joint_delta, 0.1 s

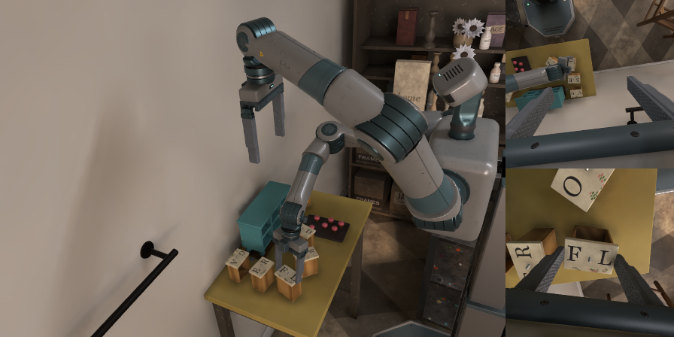R joints 88 -15 -115 76 -89 57 -160, 518 256 112, 4 16 -99, -95 31 1, 87. L joints -10 143 34 81 141 -108 21, 467 398 742, 0 0 -100, 0 100 0, 128. Torso joints 871. Base. Camera 54 1116 1199, 46 -71 -53, -87 -48 -11

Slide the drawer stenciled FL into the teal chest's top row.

R509575538568496423572490 L500501500501501501501500 B500500500
